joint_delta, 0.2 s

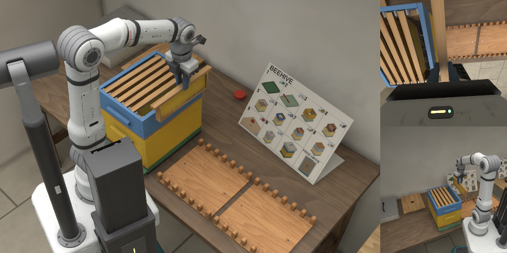R joints 76 -1 116 0 65 -3, 154 -372 401, 0 -1 -100, -95 -30 0, 21. Torso joints 483. Base. Camera -960 233 1552, 59 -34 -73, -49 -87 0

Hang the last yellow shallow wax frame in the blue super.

R425503480504520573479 B500500500
